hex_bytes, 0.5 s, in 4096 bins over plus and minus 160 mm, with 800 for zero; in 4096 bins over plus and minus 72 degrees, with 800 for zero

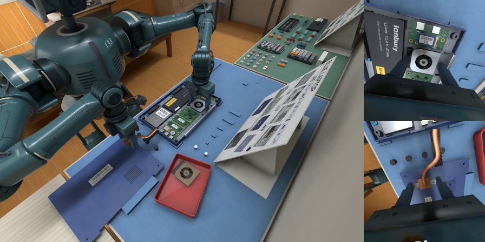R -200 519 367, 1 100 0, 78 0 -63, 58. L 56 569 586, -1 100 0, 76 0 -65, 72. Base. Camera 594, -3 76 65, 100 3 0

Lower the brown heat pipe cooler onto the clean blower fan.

C8C92180880080080090C96B7EF5AE7FD80065558A800800800
